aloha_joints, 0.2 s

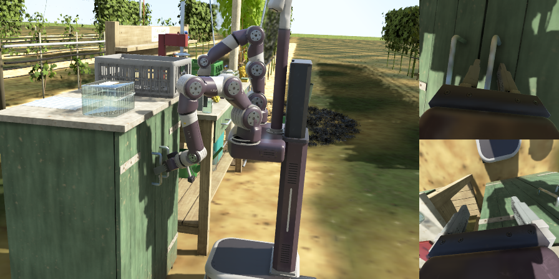R joints -13 3 -10 133 0 54 13, 318 -129 398, 0 0 -100, 0 100 0, 94. L joints 39 38 39 118 -57 -67 -15, 411 250 179, 79 -36 -50, 42 91 1, 40. Torso joints 580. Camera -125 1948 792, 18 -95 -26, -98 -20 4
[0.678, 0.658, 0.681, 2.062, -0.993, -1.177, -0.257, 0.43, -0.230, 0.059, -0.177, 2.323, -0.004, 0.935, 0.232, 1.00, 0.580]

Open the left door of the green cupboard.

[0.654, 0.667, 0.680, 2.047, -0.970, -1.180, -0.250, 0.43, -0.229, 0.059, -0.177, 2.323, -0.003, 0.936, 0.231, 1.00, 0.580]
